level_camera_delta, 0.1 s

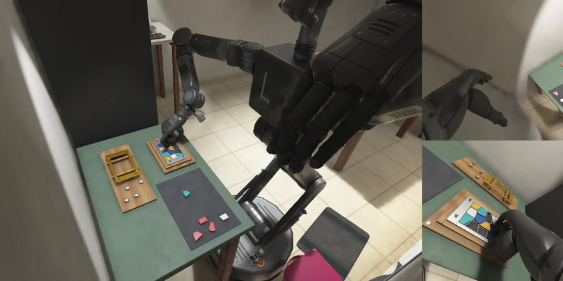R -126 740 827, -3 100 -1, -86 -3 -51, 10, tips 17 29 107, 17 64 109, 6 44 64, -10 42 57, -22 41 52. L 133 178 231, 0 100 0, 85 0 52, 96, tips 15 12 123, 21 -106 124, 4 -106 125, -13 -107 122, -28 -104 102. Base. Camera 756, 4 65 76, 100 -6 0

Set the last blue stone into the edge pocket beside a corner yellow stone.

R501502500500500500490t499503498i501494497m500500501r500500500l501500501 L500500500 B500500500
